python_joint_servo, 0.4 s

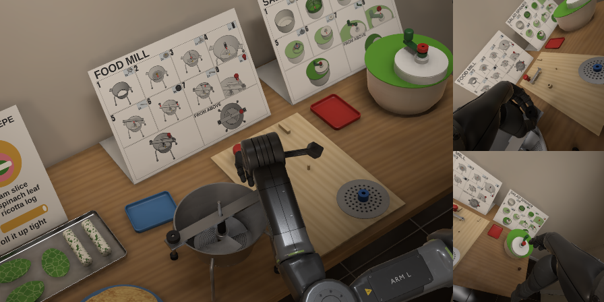R joints 137 14 -69 82 -91 111 -112, 436 -9 443, 0 0 -100, 100 0 0, 96, tips 15 -12 123, 21 106 124, 4 106 125, -13 107 122, -28 104 102. L joints 145 94 -112 102 97 -78 -8, 423 488 185, 0 0 -100, -95 30 0, 20, tips 14 -28 124, 21 -65 125, 3 -62 125, -12 -58 122, -28 -60 109. Torso joints 195. Base. Camera -566 945 1350, 67 -26 -70, -41 -91 -6
right.servo_j([2.397, 0.239, -1.209, 1.426, -1.590, 1.942, -1.952])
right.gripper.move(0.096)
right.move_thumb(0.015, -0.012, 0.123)
right.move_index(0.021, 0.106, 0.124)
right.move_middle(0.004, 0.106, 0.125)
right.move_ring(-0.013, 0.107, 0.122)
right.move_little(-0.028, 0.104, 0.102)
left.servo_j([2.528, 1.649, -1.960, 1.780, 1.694, -1.359, -0.145])
left.gripper.move(0.020)
left.move_thumb(0.014, -0.028, 0.124)
left.move_index(0.021, -0.065, 0.125)
left.move_middle(0.003, -0.062, 0.125)
left.move_ring(-0.012, -0.058, 0.122)
left.move_little(-0.028, -0.060, 0.109)
torso.move(0.195)
base.move(0.000, 0.000, 0.000)

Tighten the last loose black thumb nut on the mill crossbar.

right.servo_j([2.397, 0.239, -1.208, 1.427, -1.590, 1.942, -1.951])
left.servo_j([2.466, 1.564, -1.961, 1.583, 1.991, -1.433, -0.677])
left.move_index(0.021, -0.066, 0.125)
left.move_middle(0.003, -0.063, 0.125)
left.move_little(-0.028, -0.061, 0.109)
